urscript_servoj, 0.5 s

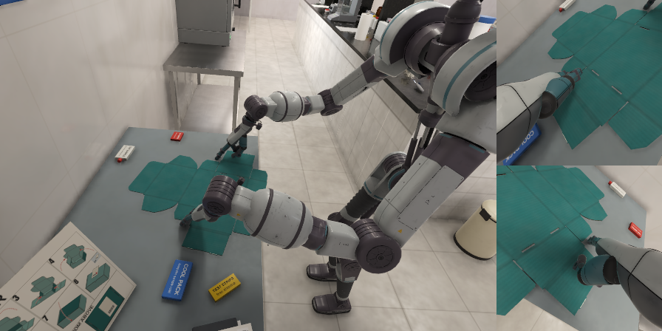R joints 26 35 -29 104 30 -83 29, 581 -233 798, -30 -1 -95, 95 6 -30, 0, tips 45 96 118, 38 177 119, 8 50 80. L joints 31 19 -11 88 32 -89 -12, 661 233 811, -32 5 -95, -85 43 31, 35, tips 73 -128 92, 37 -177 120, 6 -190 125. Torso joints 559. Base. Camera 605 800 1575, -4 -78 -63, -100 -1 8
servoj([0.4451, 0.6133, -0.5045, 1.8169, 0.5232, -1.4461, 0.5000]) # right
rq_move(255) # right
set_thumb([0.045, 0.096, 0.118]) # right
set_index([0.038, 0.177, 0.119]) # right
set_middle([0.008, 0.050, 0.080]) # right
servoj([0.5415, 0.3249, -0.1982, 1.5402, 0.5607, -1.5575, -0.2147]) # left
rq_move(180) # left
set_thumb([0.073, -0.128, 0.092]) # left
set_index([0.037, -0.177, 0.120]) # left
set_middle([0.006, -0.190, 0.125]) # left
set_torso([0.559])
set_base([0.000, 0.000, 0.0000])

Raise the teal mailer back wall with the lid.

servoj([0.4464, 0.6096, -0.5081, 1.8056, 0.5213, -1.4434, 0.4975]) # right
set_thumb([0.045, 0.095, 0.118]) # right
set_index([0.038, 0.175, 0.122]) # right
set_middle([0.008, 0.049, 0.080]) # right
servoj([0.5410, 0.3232, -0.1999, 1.5317, 0.5584, -1.5493, -0.2180]) # left
set_middle([0.006, -0.189, 0.126]) # left
set_base([0.000, 0.000, 0.0002])
